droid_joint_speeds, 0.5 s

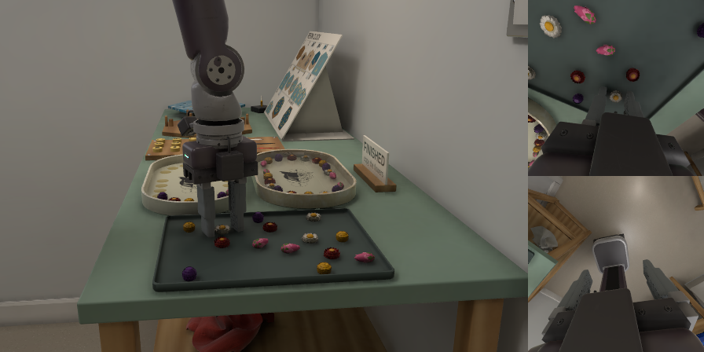R joints -17 13 17 127 0 24 17, 334 -106 234, 0 0 -100, 0 -100 0, 94. L joints 41 38 56 73 0 13 -78, 328 422 18, 1 0 -100, -60 -80 -1, 34. Torso joints 813. Base. Camera 708 -193 304, -43 86 -28, 89 45 -1

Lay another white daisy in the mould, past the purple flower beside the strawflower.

[0.00, 0.00, 0.00, 0.00, 0.00, 0.00, 0.00, 0.00, 0.00, 0.01, -0.01, -0.01, 0.00, 0.01, 0.00, 0.80, 0.000, 0.000, 0.000, 0.000]
